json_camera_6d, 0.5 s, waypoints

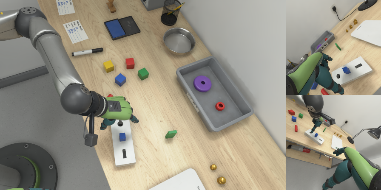R -267 241 500, -10 45 89, 98 -12 16, 96, tips 15 -12 123, 24 105 124, 6 106 125, -10 40 66, -21 39 60. L -74 95 724, -8 46 88, -97 18 -18, 68, tips 15 10 123, 15 -103 125, 6 -43 75, -10 -41 66, -21 -39 60. Camera 814, 10 -45 -89
{"right": {"position": [-0.267, 0.241, 0.500], "rotation": [-0.178, -0.887, 0.427, 0.979, -0.117, 0.165], "gripper": 0.096, "thumb": [0.015, -0.012, 0.123], "index": [0.024, 0.105, 0.124], "middle": [0.006, 0.106, 0.125], "ring": [-0.010, 0.040, 0.066], "little": [-0.021, 0.039, 0.060]}, "left": {"position": [-0.074, 0.095, 0.724], "rotation": [0.240, 0.871, -0.429, -0.967, 0.176, -0.184], "gripper": 0.068, "thumb": [0.015, 0.010, 0.123], "index": [0.015, -0.103, 0.125], "middle": [0.006, -0.043, 0.075], "ring": [-0.010, -0.041, 0.066], "little": [-0.021, -0.039, 0.060]}}

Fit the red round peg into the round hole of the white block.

{"right": {"position": [-0.267, 0.241, 0.500], "rotation": [-0.178, -0.886, 0.427, 0.979, -0.118, 0.165], "gripper": 0.096, "thumb": [0.015, -0.012, 0.123], "index": [0.024, 0.105, 0.124], "middle": [0.005, 0.106, 0.125], "ring": [-0.010, 0.040, 0.067], "little": [-0.021, 0.039, 0.060]}, "left": {"position": [-0.095, 0.056, 0.744], "rotation": [0.030, 0.954, -0.299, -0.995, 0.000, -0.101], "gripper": 0.034, "thumb": [0.016, -0.015, 0.107], "index": [0.015, -0.082, 0.113], "middle": [0.006, -0.043, 0.075], "ring": [-0.010, -0.041, 0.066], "little": [-0.021, -0.039, 0.059]}}
